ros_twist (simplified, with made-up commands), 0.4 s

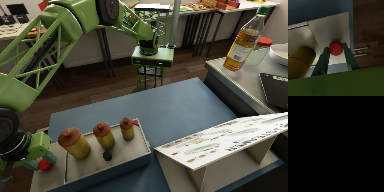R 1090 -159 1045, 0 0 -100, 56 -83 0, 38. Base. Camera 1161 184 1508, -68 -14 -72, -20 98 -1

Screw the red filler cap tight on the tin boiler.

twist: {linear: {x: 0.000, y: 0.000, z: 0.000}, angular: {x: 0.00, y: 0.00, z: -1.56}}
gripper: {position: 0.032}
cmd_vel: {linear: {x: 0.000, y: 0.000}, angular: {z: 0.000}}
